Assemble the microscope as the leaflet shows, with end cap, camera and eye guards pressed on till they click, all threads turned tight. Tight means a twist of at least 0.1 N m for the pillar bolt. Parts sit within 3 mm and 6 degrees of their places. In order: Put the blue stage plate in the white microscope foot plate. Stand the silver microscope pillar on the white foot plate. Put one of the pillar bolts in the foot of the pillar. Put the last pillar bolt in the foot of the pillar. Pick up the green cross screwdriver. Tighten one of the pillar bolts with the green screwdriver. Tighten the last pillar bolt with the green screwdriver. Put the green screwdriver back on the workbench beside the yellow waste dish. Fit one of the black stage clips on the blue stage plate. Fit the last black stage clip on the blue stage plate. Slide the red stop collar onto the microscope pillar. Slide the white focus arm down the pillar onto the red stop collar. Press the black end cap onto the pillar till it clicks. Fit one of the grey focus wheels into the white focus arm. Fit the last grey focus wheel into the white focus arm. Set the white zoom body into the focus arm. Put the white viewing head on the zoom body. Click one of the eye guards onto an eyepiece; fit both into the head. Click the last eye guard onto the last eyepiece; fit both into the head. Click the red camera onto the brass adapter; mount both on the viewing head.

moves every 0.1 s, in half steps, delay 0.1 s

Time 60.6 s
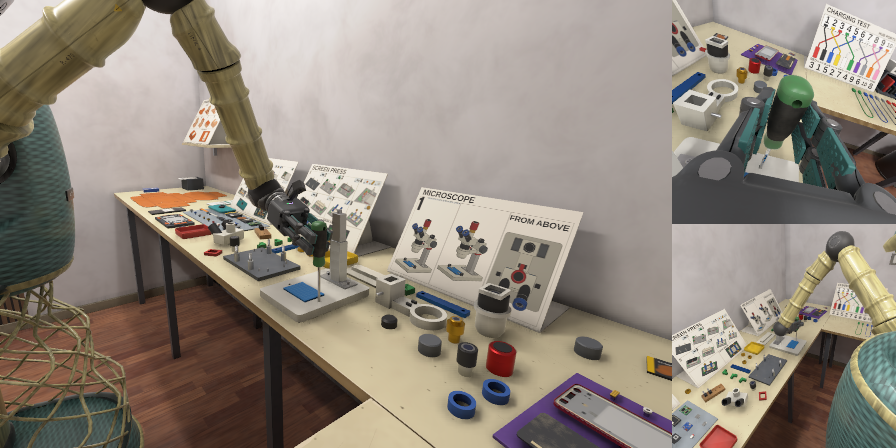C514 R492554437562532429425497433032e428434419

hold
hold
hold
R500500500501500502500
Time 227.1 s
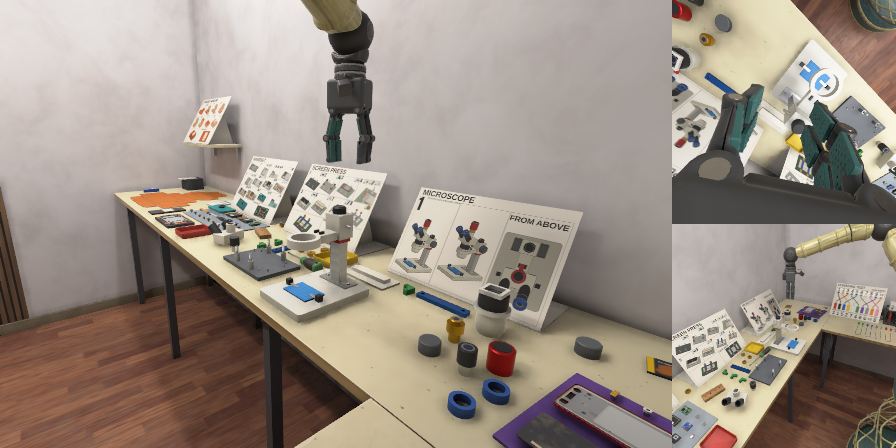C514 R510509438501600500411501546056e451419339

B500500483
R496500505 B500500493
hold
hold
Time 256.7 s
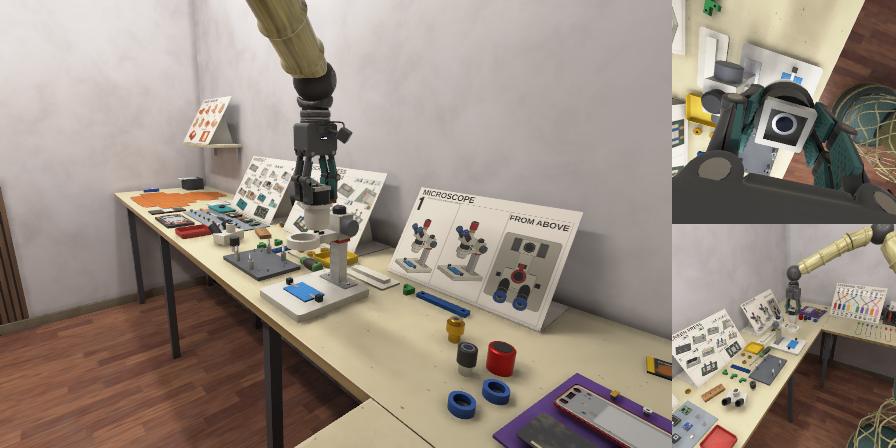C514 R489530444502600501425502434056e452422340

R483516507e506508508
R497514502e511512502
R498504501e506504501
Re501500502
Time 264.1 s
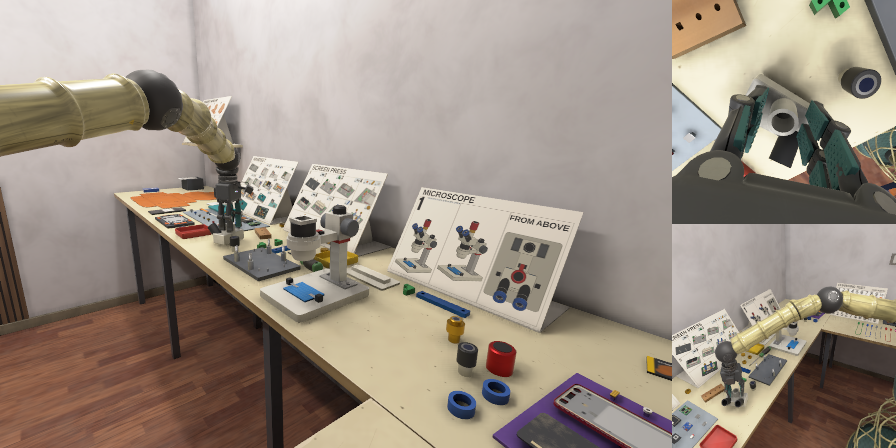C514 R409578554500600501477501403047e409483439

hold
hold
hold
hold
hold
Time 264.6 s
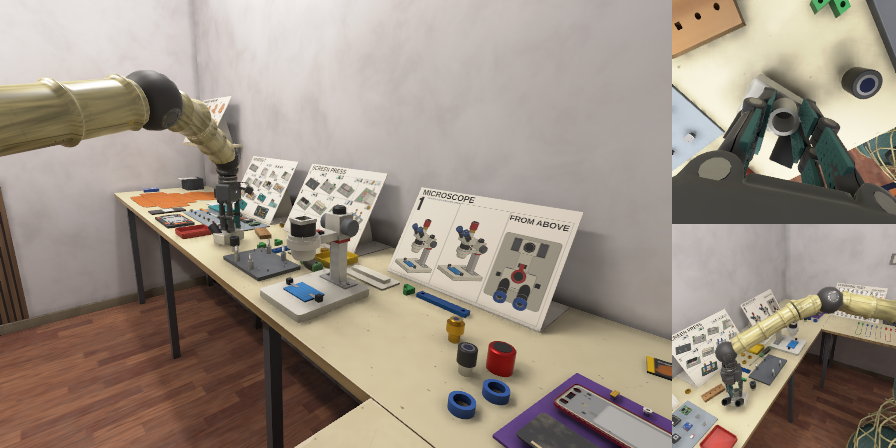C514 R409578554500600501477501403030e409483439

R502482499
R504462495
R516442478500496500500e525454477
R531430457500490500500e547436460
R551422438500482500500
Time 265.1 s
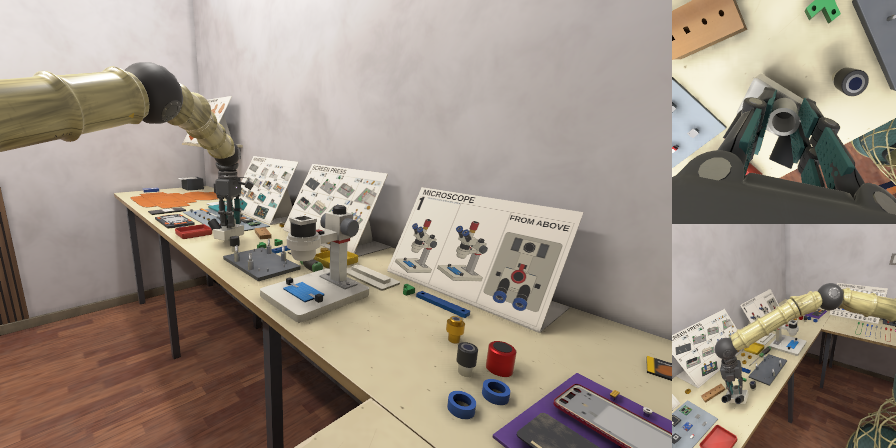C514 R410572552500600500478500402030e410478437

R561420425501476502500
R565422417501472502500
R567426413498468501500
R571432410498466501500
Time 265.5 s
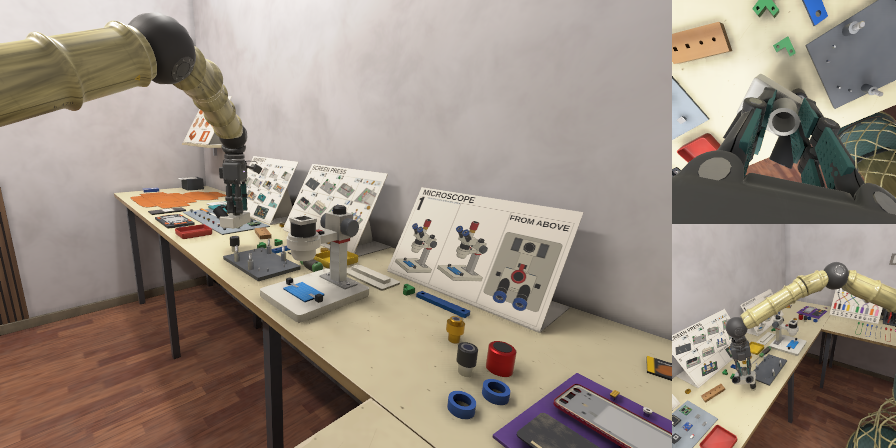C514 R422557537500600501495501400030e424460422

R577440408500466500500e575448407
R580444406500464500500e576460404
R579446409498462501500e570468406
R579446409498462501500e566472404
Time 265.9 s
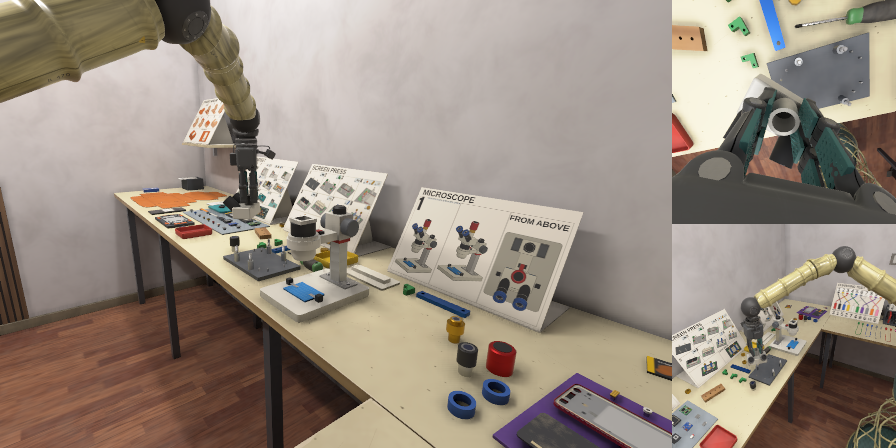C514 R437545518500600501520501402030e439448403

R578446407500462500500
R577448406500462500500
R579448404500462500500
R573454404499464498500e551490398
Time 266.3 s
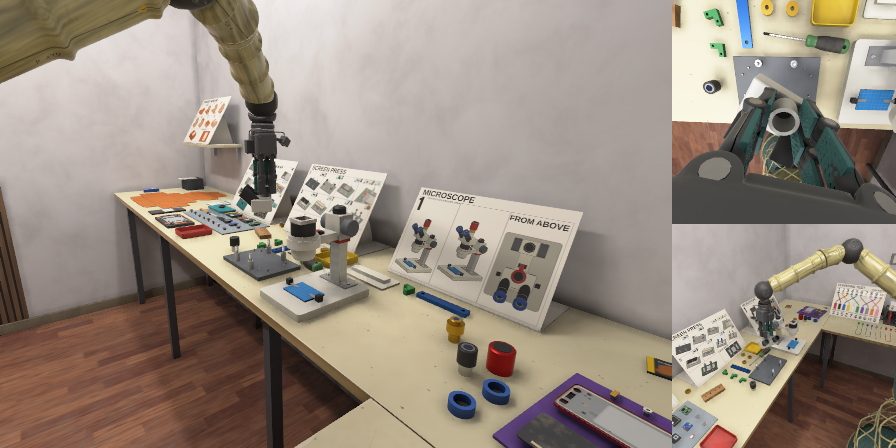C514 R454534498500600501547501412030e452442381

R571458400499464498500
R569462394498466501500
R567464393498468501500
R565466392500470500500e535504389
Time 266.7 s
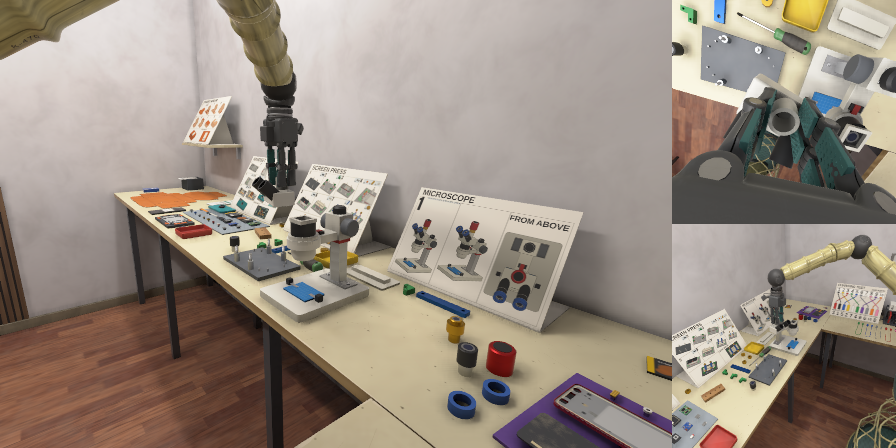C514 R469526476501600501569501427030e461440358

R563470394500472500500e532510389
R557478403498478501500e524512405
R549490421497486500500e518512427
R528506454497492500500
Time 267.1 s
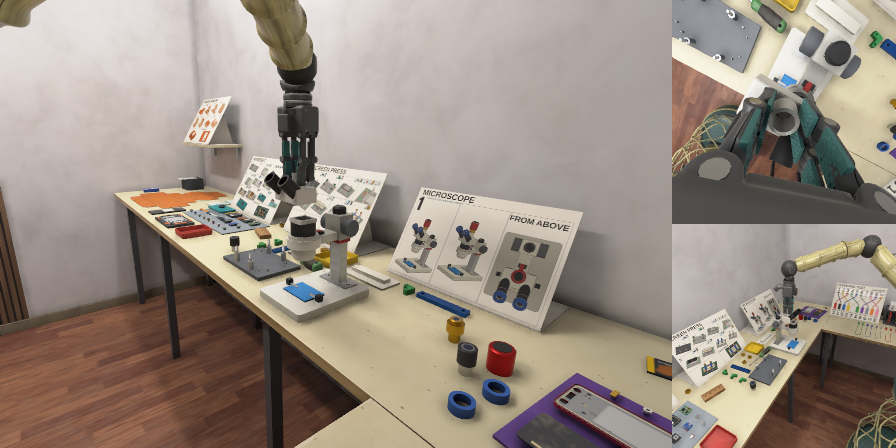C514 R482521454500600502582501442030e468442335

R510516483
R500514497
R498504501500500500500
hold
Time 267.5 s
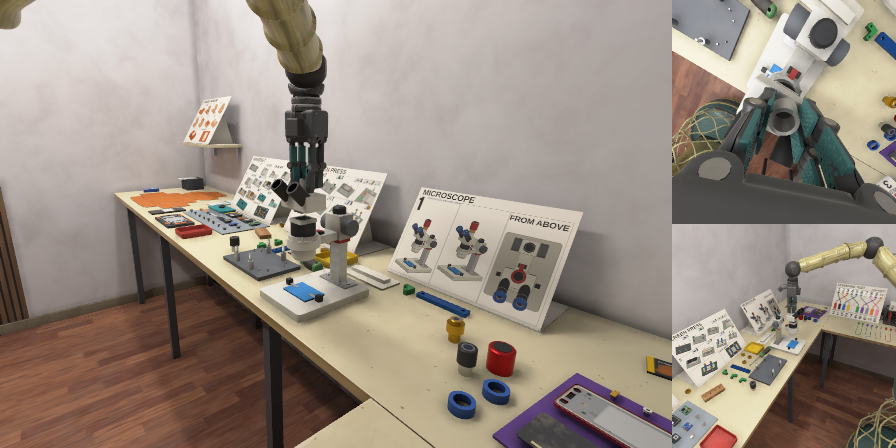C514 R486524448500600501584500445030e469444330

hold
R498500501
R498504504
R496506505498500501500
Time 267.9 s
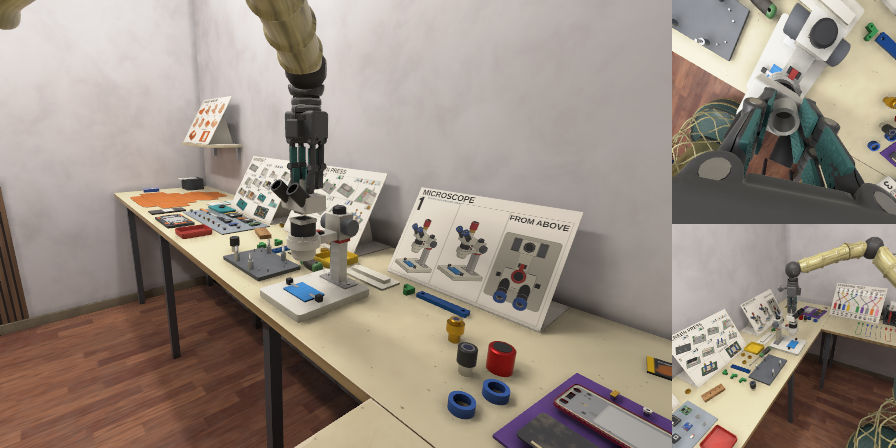C514 R486524448500600501584500445030e469444330

R497504502
R498508501
R499512498
R499514498
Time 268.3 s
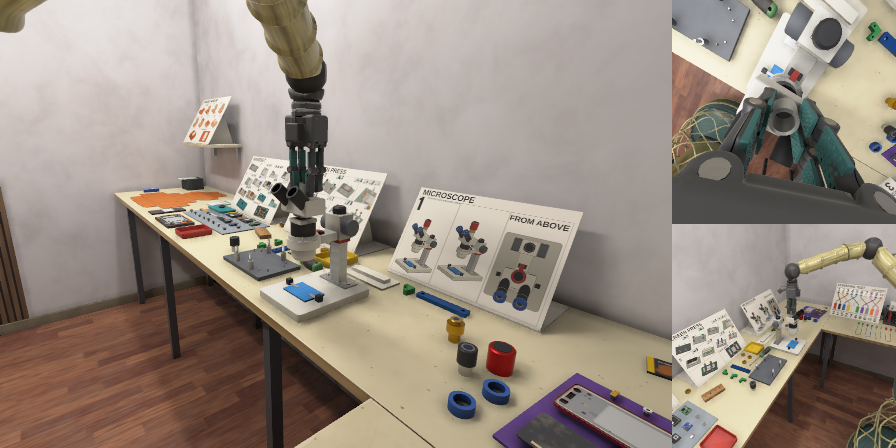C514 R486526448500600501584500445030e470445331

R500512500
R500506500
hold
hold
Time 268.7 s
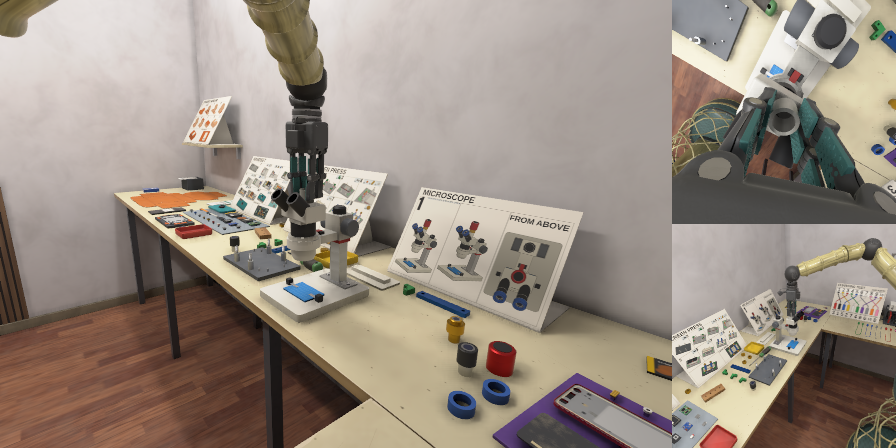C514 R486529448500600500584501445030e470446331

R497500500500500500512
hold
hold
hold
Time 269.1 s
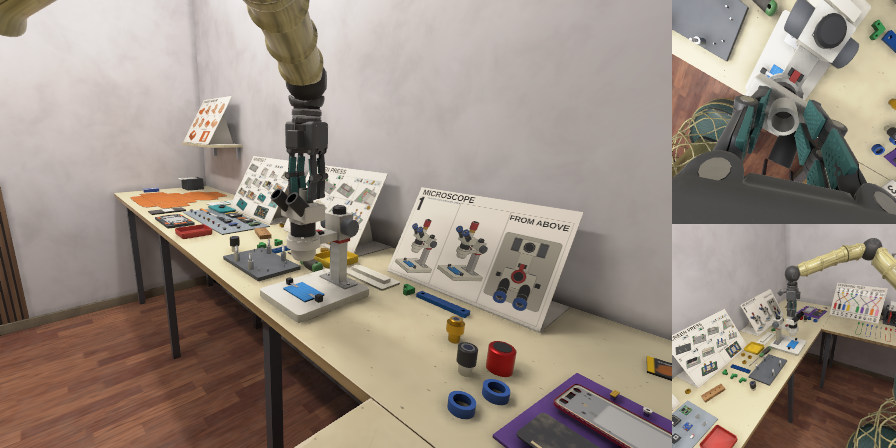C514 R486529448500600501584501445041e470446331

hold
hold
R498480501
R502460499500502500500
R510456490502506499500
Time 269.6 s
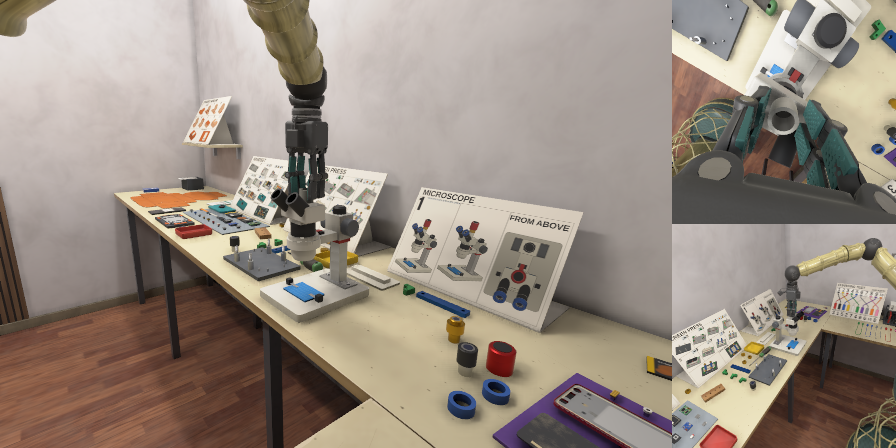C514 R486528448499600500584501445042e470445331

R525470477500514500511
R553484454500528500500e505504459
R577494433500540500500e508510444
R590504416500550500500e507510435
